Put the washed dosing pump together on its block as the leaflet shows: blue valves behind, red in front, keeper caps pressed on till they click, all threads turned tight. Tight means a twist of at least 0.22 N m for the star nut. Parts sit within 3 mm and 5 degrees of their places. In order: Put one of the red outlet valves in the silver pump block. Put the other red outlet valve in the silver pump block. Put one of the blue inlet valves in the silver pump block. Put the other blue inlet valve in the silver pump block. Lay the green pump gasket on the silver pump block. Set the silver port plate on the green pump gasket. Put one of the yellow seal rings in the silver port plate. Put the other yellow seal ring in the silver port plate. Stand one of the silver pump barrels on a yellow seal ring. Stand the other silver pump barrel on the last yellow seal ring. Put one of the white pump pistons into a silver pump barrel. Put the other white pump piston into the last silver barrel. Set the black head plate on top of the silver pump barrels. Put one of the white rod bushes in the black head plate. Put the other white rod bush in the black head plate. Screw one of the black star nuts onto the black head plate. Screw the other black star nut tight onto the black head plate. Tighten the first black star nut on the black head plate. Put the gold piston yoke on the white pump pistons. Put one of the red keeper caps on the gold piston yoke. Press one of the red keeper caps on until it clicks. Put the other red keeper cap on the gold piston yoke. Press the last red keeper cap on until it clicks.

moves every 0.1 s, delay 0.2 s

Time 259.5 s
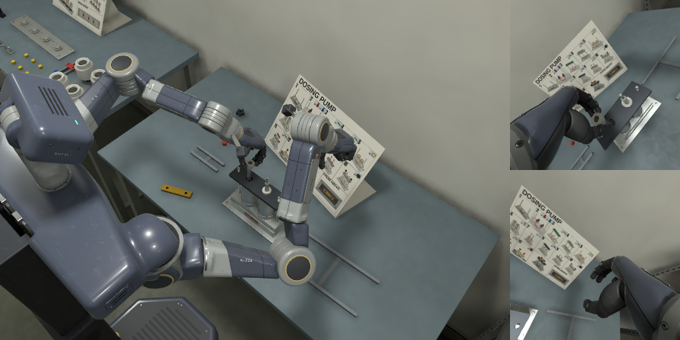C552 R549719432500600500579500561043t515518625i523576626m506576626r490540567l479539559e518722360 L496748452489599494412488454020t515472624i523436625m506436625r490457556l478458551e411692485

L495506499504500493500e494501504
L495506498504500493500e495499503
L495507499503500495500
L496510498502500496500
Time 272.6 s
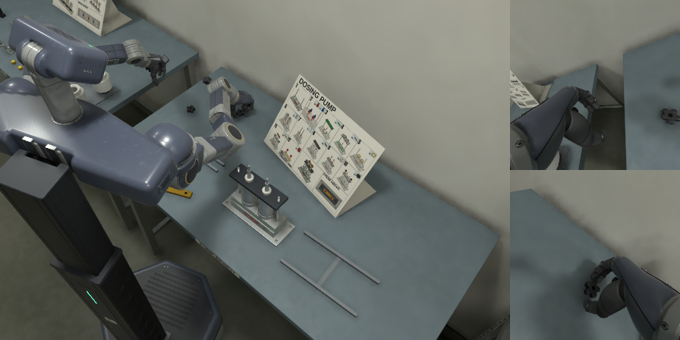C552 R485808565499600500569501572042t515519625i523575626m506575626r490540567l479539559e477742468 L405781588500600500479500402044t515483624i524424625m506424625r490460566l479461560e332709524

Rt500505500i500493500m500494500
Rt500505500m500494500
Rt500500499i500499499m500494499
Ri500499499m500494499
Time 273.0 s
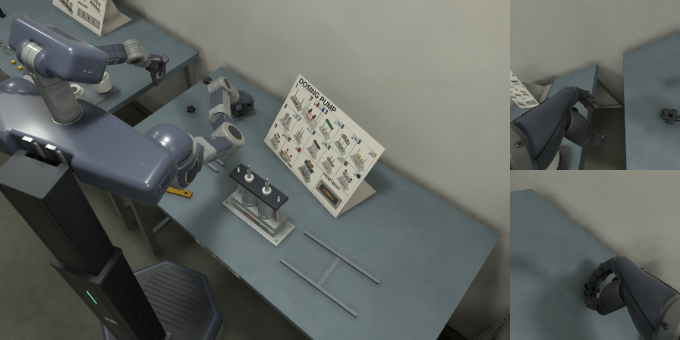C552 R485808565499600500569500572027t515525625i524567626m506567626r490540567l479539559e477742468 L405781588500600500479500402044t515483624i524424625m506424625r490460566l479461560e332709524

Rm500494499
Rt500501500m500495500
Rt500501500m500495500
Rt500504499i500498499m500499499r500500499
